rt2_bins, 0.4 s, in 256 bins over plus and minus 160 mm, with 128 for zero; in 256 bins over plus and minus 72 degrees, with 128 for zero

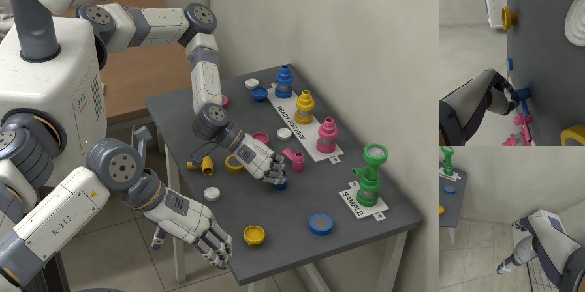R 400 -330 319, 0 0 -100, 100 0 0, 96, tips 15 -12 123, 21 106 124, 4 106 125, -13 107 122, -28 104 102. L 529 159 46, 68 39 -62, -50 87 0, 8, tips 15 -31 124, 15 -63 125, 7 -44 63, -10 -42 56, -22 -41 51. Base. Camera 561 -1046 1186, -11 74 -66, 99 14 -1

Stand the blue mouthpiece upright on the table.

0 128 128 128 128 128 128 0 128 128 128 128 128 128 128 128 128 128 128 128 128 128 128 128 128 130 128 128 128 220 127 141 131 126 116 131 128 128 128 128 129 128 128 128 128 128 128 128
